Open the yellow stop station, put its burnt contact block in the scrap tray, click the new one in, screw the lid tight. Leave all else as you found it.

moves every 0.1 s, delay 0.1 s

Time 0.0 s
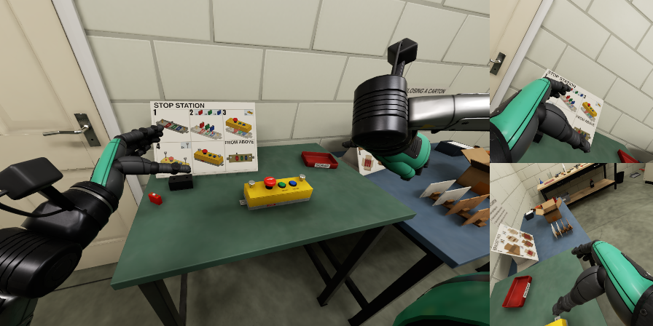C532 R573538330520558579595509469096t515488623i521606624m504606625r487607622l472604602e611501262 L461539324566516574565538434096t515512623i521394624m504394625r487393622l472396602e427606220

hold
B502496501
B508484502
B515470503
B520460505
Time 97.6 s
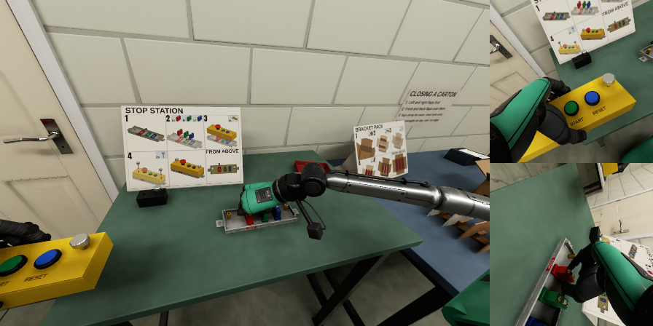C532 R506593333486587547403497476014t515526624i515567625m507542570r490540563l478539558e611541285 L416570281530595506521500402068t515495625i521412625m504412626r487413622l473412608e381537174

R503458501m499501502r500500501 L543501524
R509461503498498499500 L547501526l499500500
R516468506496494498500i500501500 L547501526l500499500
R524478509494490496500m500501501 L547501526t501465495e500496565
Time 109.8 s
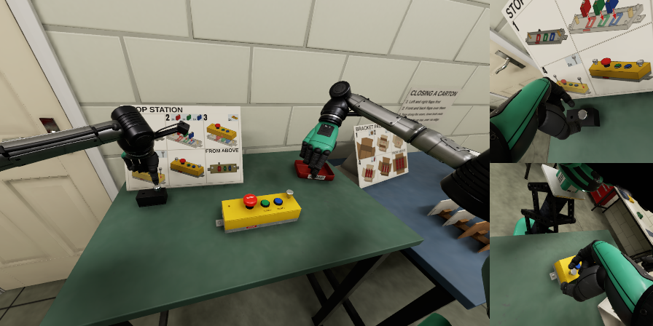C532 R553565348500600500443500418016t515525625i515568625m506543574r490540566l479539560e599534298 L431577350500600500562500422016t515476624i516432626m506456574r490459566l479461559e400531258

L500508500m500500501e500500500
L500516501
L499518501
L499516501
L499514500
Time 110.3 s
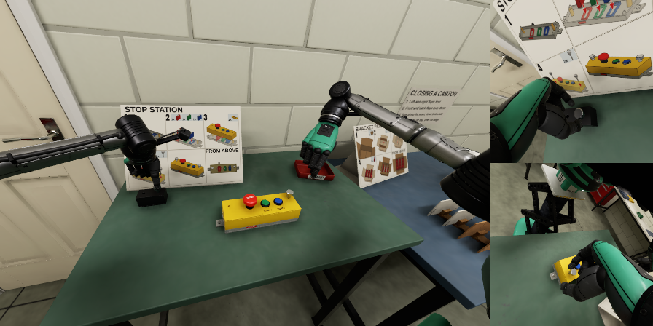C532 R553565348500600500443500418016t515525625i515568625m506543574r490540566l479539560e599534298 L431583351500600500562500421017t515476625i516432626m506457575r490459566l479461559e400532258

L500512499
L500506499
L500502500
hold
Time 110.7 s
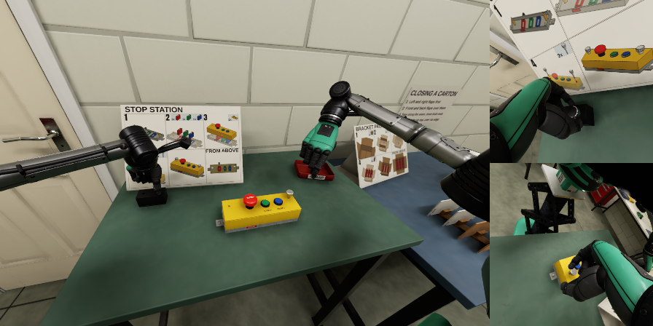C532 R553565348500600500443500418016t515525625i515568625m506543574r490540566l479539560e599534298 L431588350500600500562500421017t515476625i516432626m506457575r490459566l479461559e399535258

Lt500496500i500504500
Lt500494500i500506500
Li500506500
Li500502500
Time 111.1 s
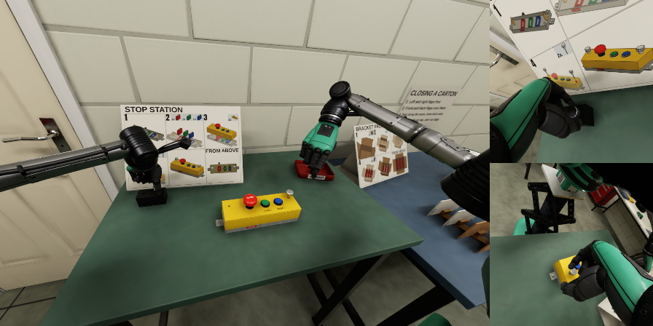C532 R553565348500600500443500418016t515525625i515568625m506543574r490540566l479539560e599534298 L431588351500600500562500421013t515473625i516435626m506457575r490459566l479461559e400535259

Lt500493498i501508498m500500499r500500499
Lt501484495i502517494m500500497r500500497l500500498
L500498500t502477491i504524490l501500497
L500489500t502477492m500500497r500500497
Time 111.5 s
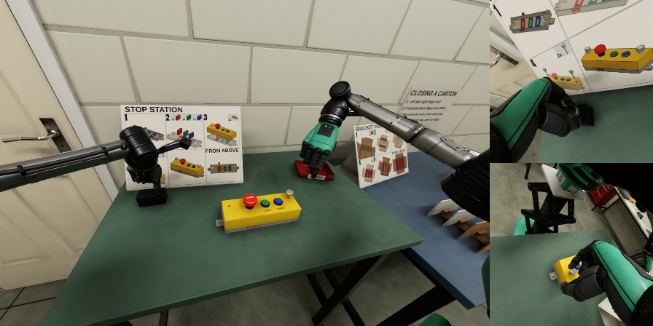C532 R553565348500600500443500418016t515525625i515568625m506543574r490540566l479539560e599534298 L431588351500600500562500421008t515470624i516438626m506456574r490459565l479461559e400535259

R499500499 L500479500i504524490m500500497r500500497l501499497
R491503497 L500472500t503477492m500500497
R482507496 L501471499m500500497r500500497l500500498e501485499
R472511494 L507473498m500500497r500500497l500500498
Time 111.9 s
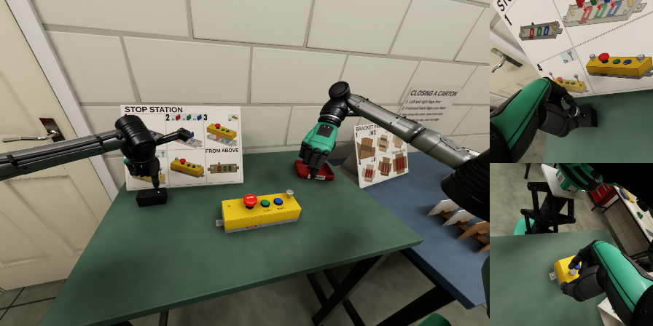C532 R552566348500600500443500418016t515525625i515568625m506543574r490540566l479539560e599534298 L431580351500600500562500422006t514469624i520439625m506456570r490459561l479460555e400532258

R467514493 L515476496500499500500t505479493i499519492m500500497l500500498
R472517494 L529482492500498500500t506480493i499518493m500500497r500499497l500499498
R481519495 L541488488500497500500t507481494i500516494m500500497l500499498
R490521497 L547491486500497501500t506484495i502514495e520491513
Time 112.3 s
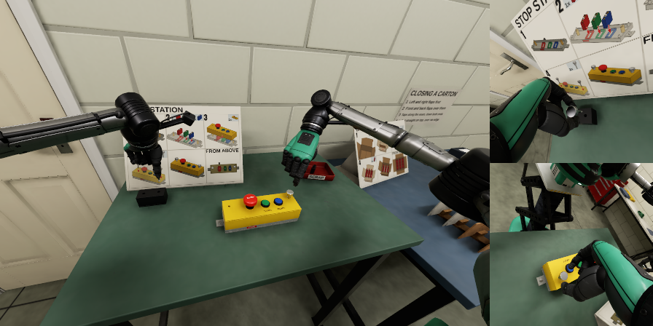C532 R540572345500600500443500418016t515525625i515568625m506543574r490540566l479539560e597536300 L438571349501600500563500422004t514468624i516441625m506456566r490459558l479460553e402527260

R496521499 L549492486499498501500t503488496i500510496m500499498r499499499l500499499e523492514
R499520500500500500500 L549496486499497500500t501491498i499507498l500499499e526495515
R500516500 L549499486t500494498i500505499m500499499r499499499e528497515
R500509500 L548503486500497500500t500492498i501507498e529499514
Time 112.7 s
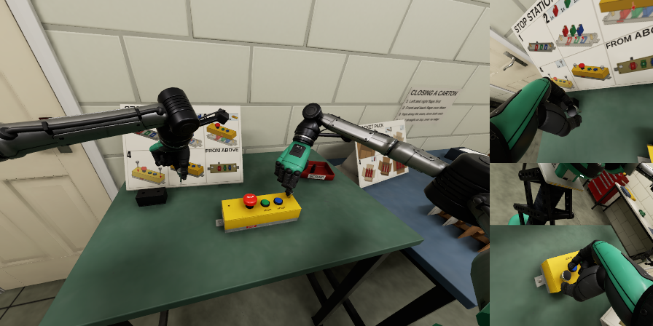C532 R537581344500600500443500418016t515525625i515568625m506543574r490540566l479539560e596539301 L458568343500600500566500425005t518468624i516440625m506455563r490458557l478458551e412524266

R500503499 L548506486500497500500r500499500e530500513
L546508487500497500500t500494498i501505498
L543508488t500495499m500500501r500500501l501501501
L535507490499498500500t500493498
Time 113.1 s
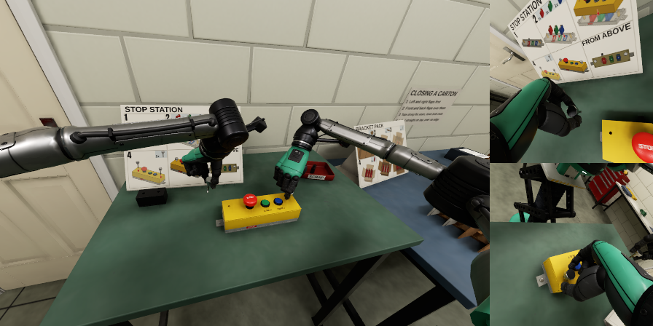C532 R537584344500600500443500418016t515525625i515568625m506543574r490540566l479539560e596539301 L479570337500600500569500428006t517469624i516440625m506455563r490457556l478458551e425524272

L525505492t500489497i501510497
L513502496t502481494i503517494m500500501l500500501
Lt502477492i504521492
Lt502478492m500500499r500499499l500499500
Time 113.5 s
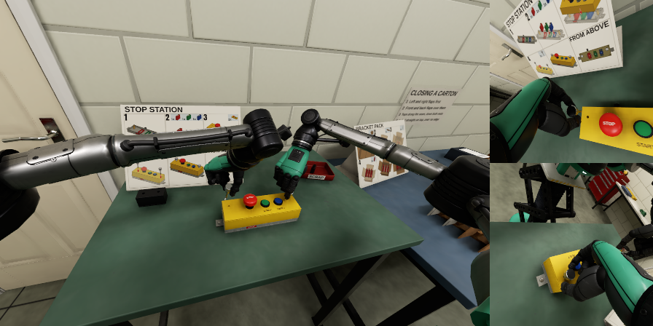C532 R537583344500600500443500418016t515525625i515568625m506543574r490540566l479539560e596539300 L491572334500600500571500429005t516468624i516440625m506455564r490458557l479459552e434526274

Lt502481493i502519493l500499499
L500500499t502485495i499515494
L501501499t502487496i499513495
L503503499t502490497i501511497r500500499
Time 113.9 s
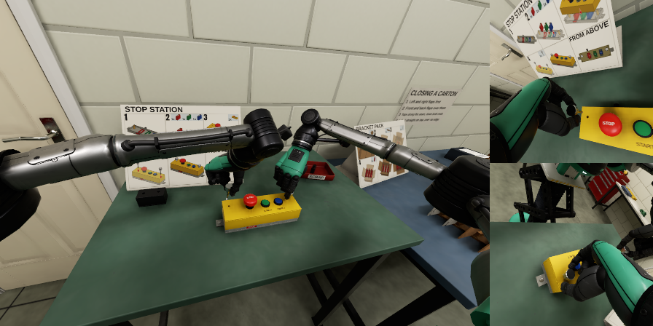C532 R537583344500600500443500418016t515525625i515568625m506543574r490540566l479539560e596539300 L491572334500600500571500429004t516467624i516440625m506455563r490457556l478458551e434526274

L504503499t501492498i501508498
L504503499t501493498i501507498
L503503500t501495498i501506498
L503504500501500500500t501496499i501504499m500500502r500500501l501501501
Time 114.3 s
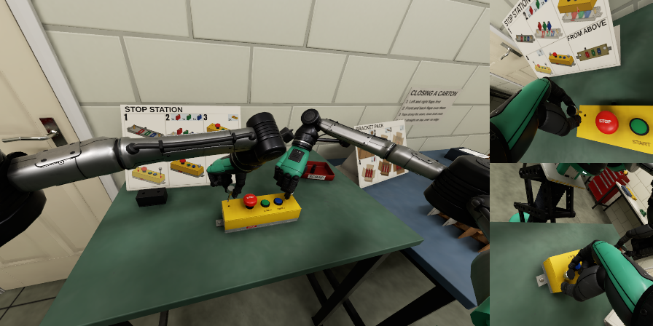C532 R537583344500600500443500418016t515525625i515568625m506543574r490540566l479539560e596539300 L492574334500600499571500429006t516468624i516440625m506455563r490457556l478458551e435526275

L502504499t500497499i500502499m500500503r500501503l501501502
L501505499t500492498i500506498
L500505500t501487496i502511496r500500501
L500505500t502482494i503517494m500500499r500500499
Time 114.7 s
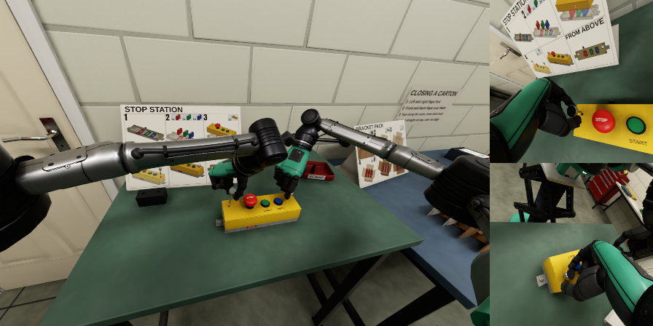C532 R537583344500600500443500418016t515525625i515568625m506543574r490540566l479539560e596539300 L493576334500600500571500429006t516469624i516439625m507455565r490458558l479459553e435527275

L500505500t502479492i504520492m500500498r500499498l500499499
L500505499t502478492i504521491
L500504499i502518493r500499498l500499498
L500504500t501482493m500500499e501499500
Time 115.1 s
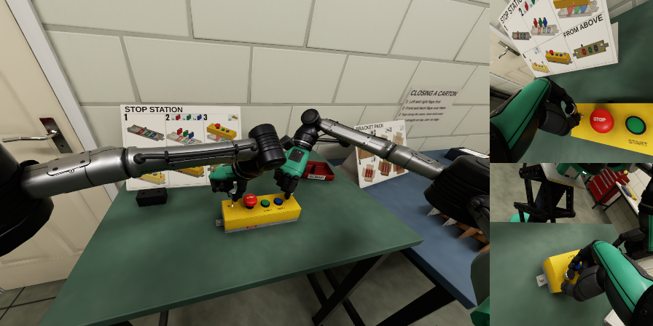C532 R537583344500600500443500418016t515525625i515568625m506543574r490540566l479539560e596539300 L493578334500600500571500429000t517464623i519443624m507455564r490457557l478458552e435529275

L500506500t502483494i499517493e501499500
L500499499t502487496i502513495e499502500
Lt502488496
hold
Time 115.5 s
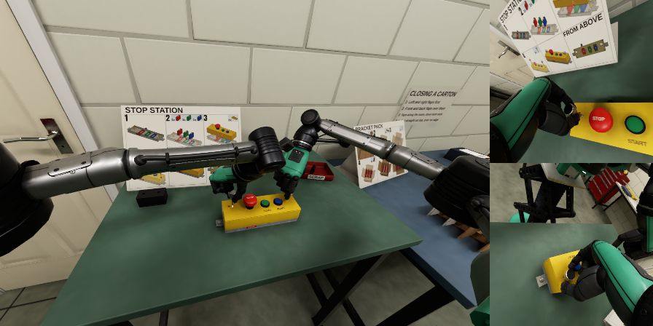C532 R537584344500600500443500418016t515525625i515568625m506543574r490540566l479539560e596540301 L493579334500600501571500429000t516464623i516443624m507455563r490457556l478458551e435529275

hold
hold
hold
L500495501t501492497i501508497
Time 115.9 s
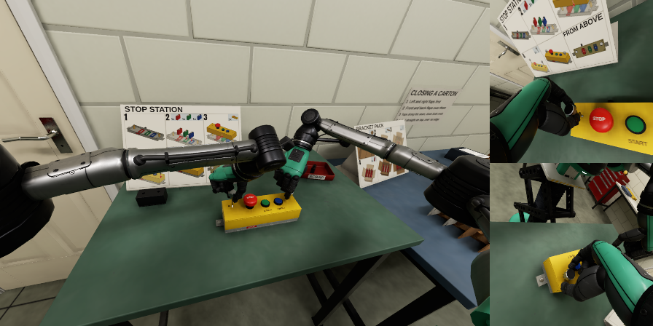C532 R537583344500600500443500418016t515525625i515568625m506543574r490540566l479539560e596539300 L493578333500600500571500429001t516465623i516443624m507455563r490457556l478458551e435529275

L499490501t501495499i501505499
L499487501t501497499i500503499
L500488501
L500493500t500498499i500502499m500500501r500501501l501501501
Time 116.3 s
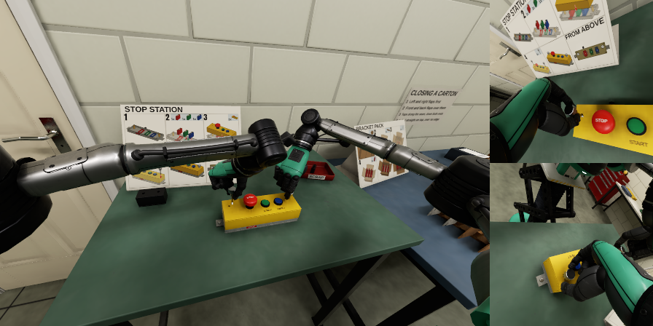C532 R537583344500600500443500418016t515525625i515568625m506543574r490540566l479539560e596539300 L493575334500600500571500429002t516466623i516442625m507455563r490457556l478458551e435528275

Lt500499500m500500502r500501502l501501502
Lt500495499i500504499
Lt501490497i502509497l500500501
Lt501485495i502514495r499500499
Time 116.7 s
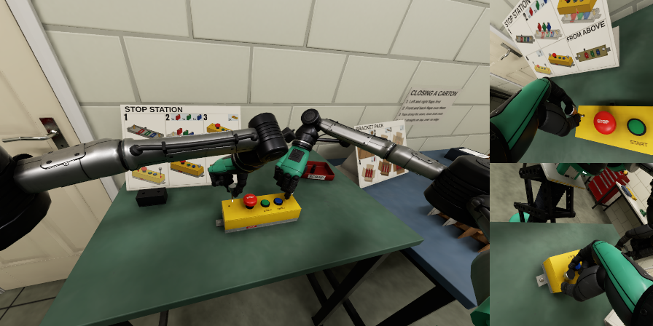C532 R537583344500600500443500418016t515525625i515568625m506543574r490540566l479539560e596539300 L493574334500600500571500429003t516466623i516442624m507455564r490458558l479459552e435527275

L499501501t501488496i502512496m500500499r499499499l500500499
L499503501t501490497i502511496r500499498
L499505501t501492498i502509498m500500498l500499499
L499505500t500493498i501507498
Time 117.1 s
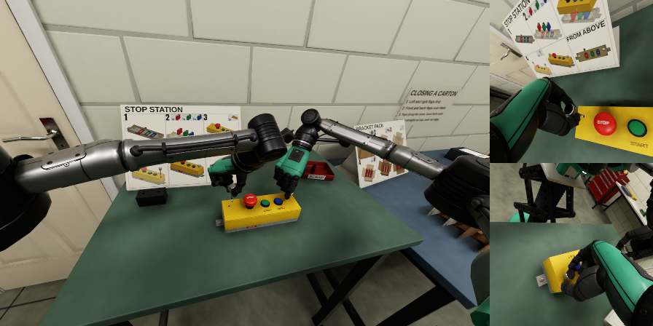C532 R537583344500600500443500418016t515525625i515568625m506543574r490540566l479539560e596539300 L492574334500600500571500429001t516465623i516443624m507455564r490457557l478459552e435527275

L500505499t500495499i500505499
L500505499t500497499i500503499
L500505500t500498499i500502499m500500501r500500501l501501501
L500505500t500499500i500501500m500500503r500501502l501501502
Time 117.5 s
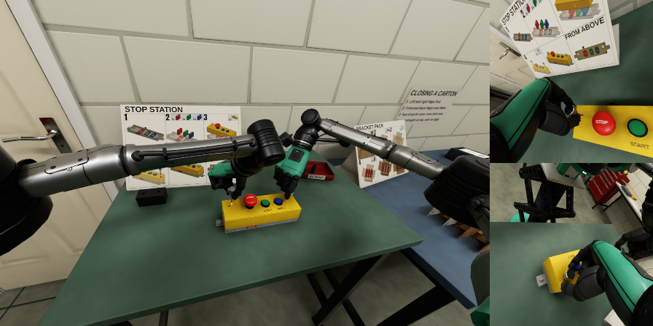C532 R537583344500600500443500418016t515525625i515568625m506543574r490540566l479539560e596539300 L492577334500600500571500429002t516466624i516442625m507455563r490457556l478458551e435529275

L500505500i499500500m500501504r500501503l501501503
L500505500t500500501m500501504r500501503l500501503
L500505500t500499500i500501500m500500504r500501503l500501503
L500506499m500500503r500501503
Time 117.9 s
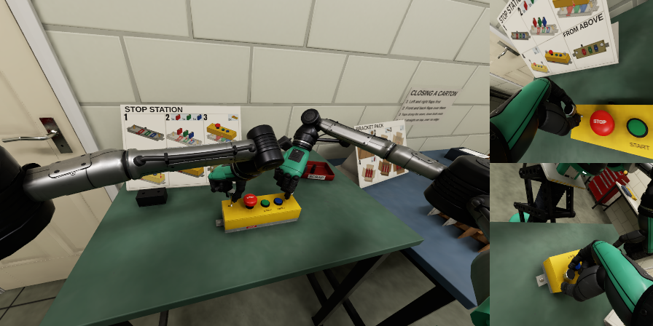C532 R537583344500600500443500418016t515525625i515568625m506543574r490540566l479539560e596539300 L492579335500600500571500429003t516466624i516441625m507456566r490458559l479459554e435530275

L500506499t499499500i500499500m499500503l501501502
L500505500t499502500i500497500m499500505r500501505l501501504
L500505500l501501503
Lm500500502r500501503l500500502
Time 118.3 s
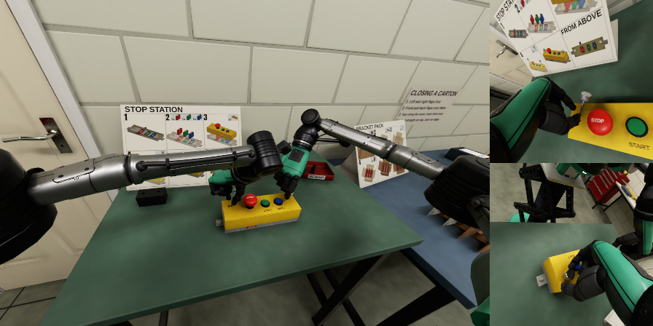C532 R537583344500600500443500418016t515525625i515568625m506543574r490540566l479539560e596539300 L492582334500600500571500429002t515466624i516441625m506457571r490459563l479461557e435531275

Lm500500502l500500501
Lm500500501
hold
hold
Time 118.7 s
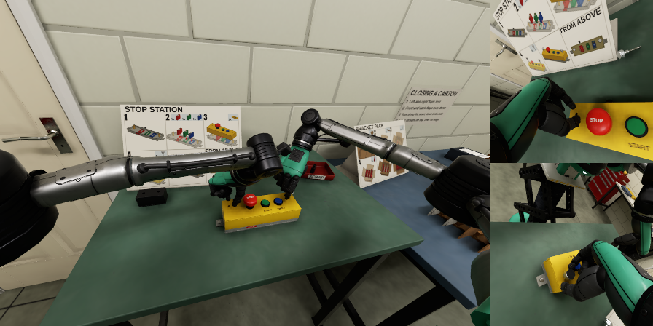C532 R537583344500600500443500418016t515525625i515568625m506543574r490540566l479539560e596539300 L492582334500600500571500429005t515468624i516439625m506456574r490460566l479461559e435531275

L500500500
hold
hold
hold
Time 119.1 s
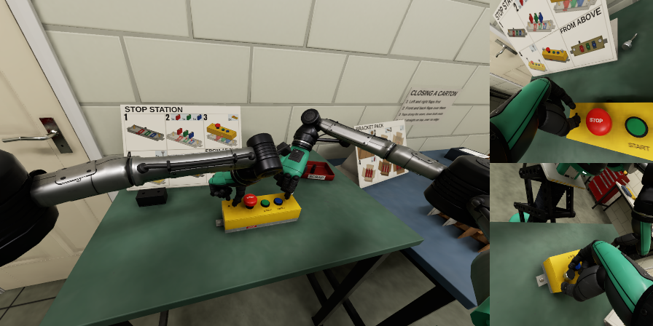C532 R537583344500600500443500418016t515525625i515568625m506543574r490540566l479539560e596539300 L492582335500600500571500429005t515468624i516439625m506456574r490460566l479461560e435532275

R500498500 Lt500501500i500499500
R500487500 Lt500503500i499496500
R499476500 L500497499
R497471504500503500500 L500486499
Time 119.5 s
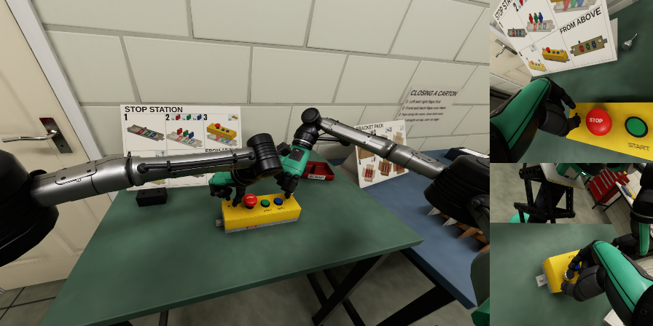C532 R537581344500600500443500418016t515525625i515568625m506543574r490540566l479539560e596539300 L492583334500600500571500429007t515469624i516438625m506456574r490460566l479461560e435532275

R495475509499506500500 L499475500
R494484514497511501500 L494469499500501500500e496481497
R493495517496516501500 L489470498501504501500t500501500e488473493
R491502519496518500500 L485478496502510501500e479477491
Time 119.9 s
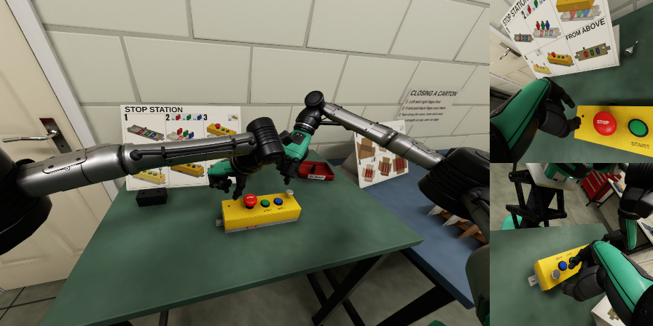C532 R535571348499600498436498424016t515525625i515568625m506543574r490540566l479539560e593537303 L491574334500600500570500429010t515471624i515435625m506456574r490460566l479461560e434527275

R490505521496519500500 L483488494503516502500t500502500i500499500
R490506522496519501500 L480494494504518502500
R490506522496519501500 L477497494505519502500i500498500
R490506522497519501500 L475498493505519502500
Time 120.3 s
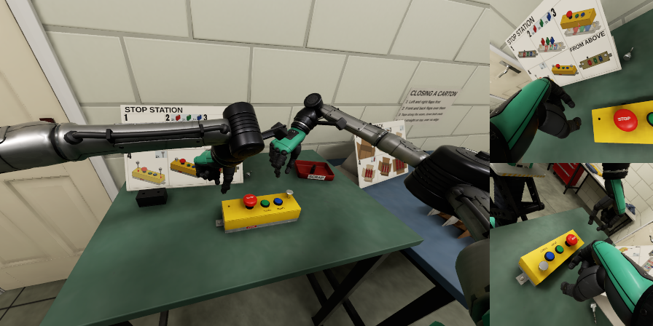C532 R531573357497600492417493445016t515525625i515568625m506543574r490540566l479539560e589538306 L484567333498600505555506416012t515472624i515435625m506456574r490460566l479461560e422521270

R490505521497519501500 L475498492504519502500t500501500i500498500
R490505521497519501500 L476498492504519501500
R490506521496518501500e492499504 L475499493504519501500t500502500e463503473
R491506522496518501500 L475499493505518502500
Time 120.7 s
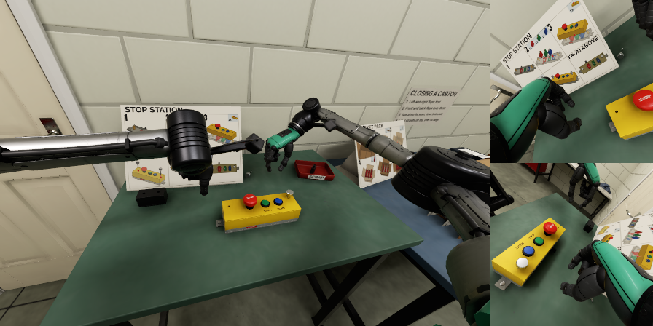C532 R526576366493599487405490470016t515525625i515568625m506543574r490540566l479539560e585539308 L473566330497599513528514405013t515473624i516433625m506456574r490460566l479461560e405522261

R491505522497519501500 L475498493505518502500i499498500
R490505521497519501500 L475498493504519502500
R490505520497519501500 L475498493504519502500t500501500
R491506519497519501500 L477498494504517501500i500499500
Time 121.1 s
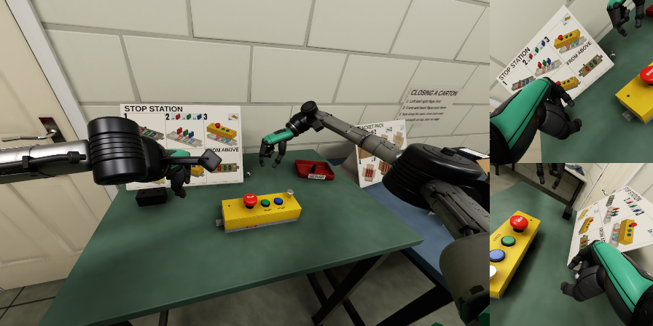C532 R522578375488598483401487498016t515525625i515568625m506543574r490540566l479539560e581539310 L463565327499598521501521402015t515474624i515432625m506456574r490460566l479461560e390524247

R491508519496519500500t500502500i499498500 L480499495504514501500
R487513524496518500500t501508499i501494499l500500499 L488499497503509501500
R484517527497517501500t500503500i499498500l500499500
R484517525498515501500t500505499i500496499l500500499 L500500500
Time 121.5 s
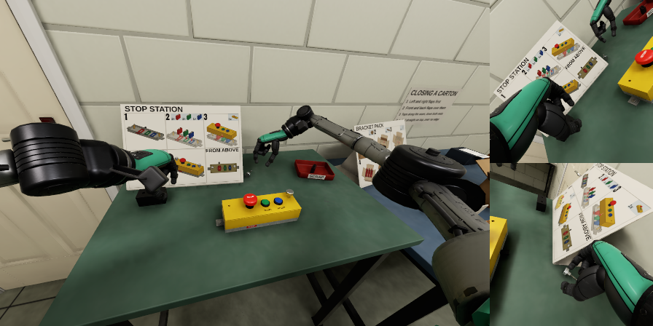C532 R517581384482597481404488526013t515527625i515567625m506543574r490540566l479539560e577541312 L455565325501596527480526406016t515475624i515431625m506456574r490460566l479461560e382528236

R488515519498512500500t501511497i501490497m500500498r500501498l500500498
R493508510499507500500t500499500i500499500m500500501r500501500l500501500
Rm500500501r500500501l500500501
hold
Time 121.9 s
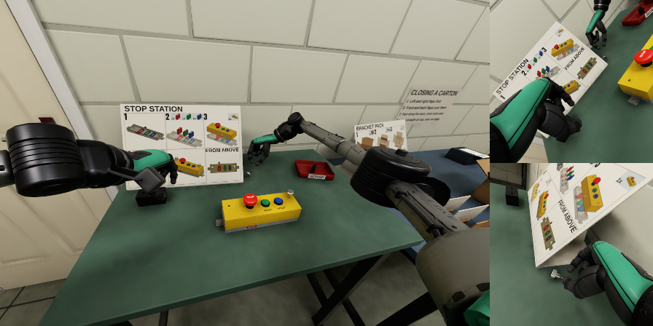C532 R512587392478596481410488543000t516536623i516559623m506543573r490541565l478539558e569543314 L455565325501596526480526406016t515475624i515431625m506456574r490460566l479461560e382528235

hold
R496508499501499500500
R492515497
R492516497501499500500e499504500
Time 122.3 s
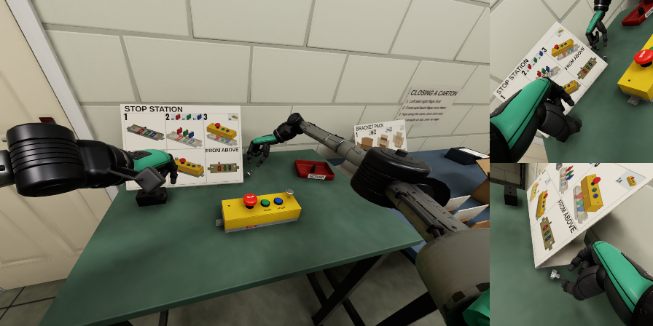C532 R511588392478596482410488543009t515529624i515564625m506543574r490540566l478539560e569544314 L455565325501596527480526406016t515475624i515431625m506456574r490460566l479461560e382528235

R494513497
R495511497500499500500
R497511497
R498510498
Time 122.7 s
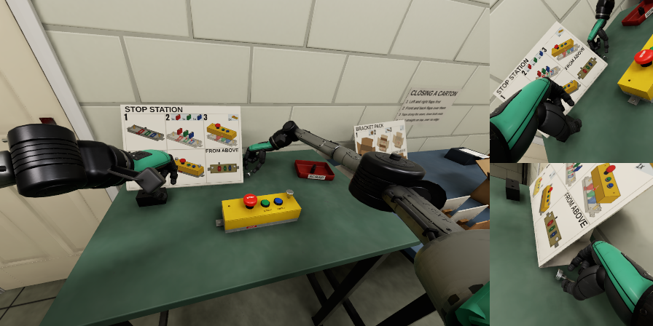C532 R508595391479596482410488541009t515529624i515564625m506543574r490540567l478539560e568546314 L455565325501596526480526406016t515475624i515431625m506456574r490460566l479461560e382528235

R498509498
R499505499
hold
hold
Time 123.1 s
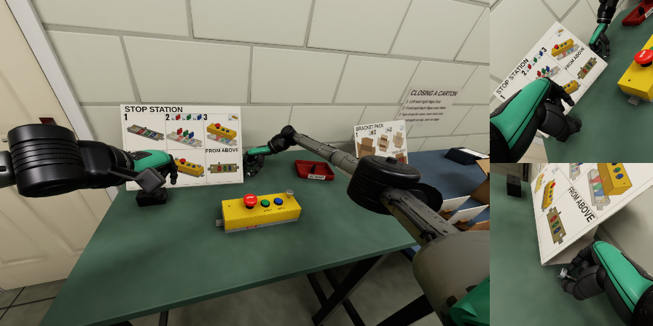C532 R507599390479596482410488541009t515529624i515564625m506543574r490540567l478539560e568547313 L455565325501596526480526406016t515475624i515431625m506456574r490460566l479461560e382528235

hold
R499501499
R498502500t500503500i500498500
R499502500t500505500i500496500
hold
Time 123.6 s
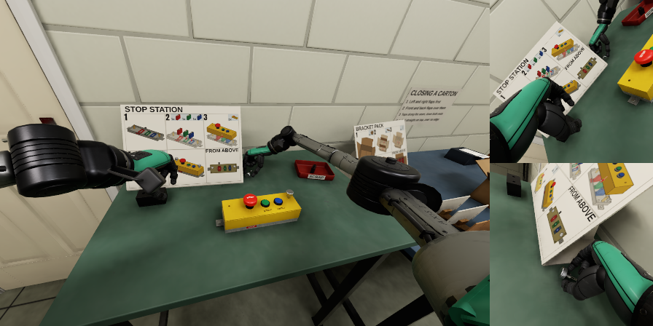C532 R507599390479596482410488541009t515530624i515564625m506543574r490540566l478539560e568548314 L455565325501596526480526406016t515475624i515431625m506456574r490460566l479461560e382528235

Rt499505500i500496500
Rt500504500i501496500
Rt500504500i501496500
Rt500505498i501495498m500500499r500500499l501500499
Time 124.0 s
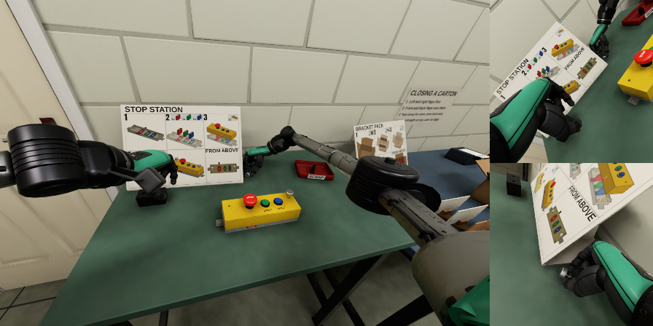C532 R507599390479596482410488541002t515535625i516560625m506543574r490540567l478539560e568548314 L455565325501596526480526406016t515475624i515431625m506456574r490460566l479461560e382528235

Rt501510496i502490496m500500497r500500497l501500497
Rt501515494i502486494
Rt501512496i502489496m500500497r500500497
R500499500t500506498i500494498m500500497r500500497l501501497
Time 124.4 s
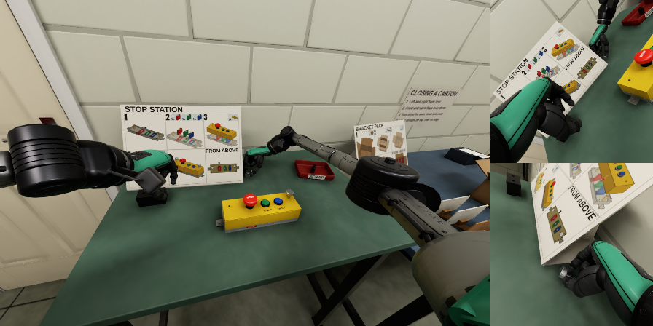C532 R507599390479596482410488541000t516536624i517558625m506544572r490540564l479539557e568548314 L455565325501596526480526406016t515475624i515431625m506456574r490460566l479461560e382528235

R502495500t500504499i500496499m500500497
R505491500m500500497r500500497
R511490497502497500500m500500497r500500497l500500498
R516491493503494500500t501506498i501494498m500500497
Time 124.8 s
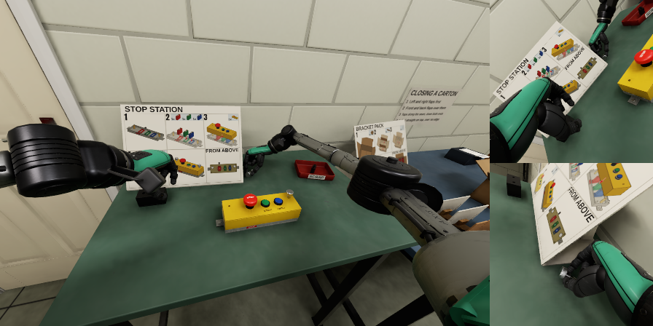C532 R508598390479596482410488541000t515536624i516558625m506544569r490540561l479540555e569547313 L455565325501596526480526406016t515475624i515431625m506456574r490460566l479461560e382528235

R522493490504492500500
R527495490505490499500m500501497r500501499l500501499
R529498492507487499500t501507498i501494498
R528500494507485499500r500501499
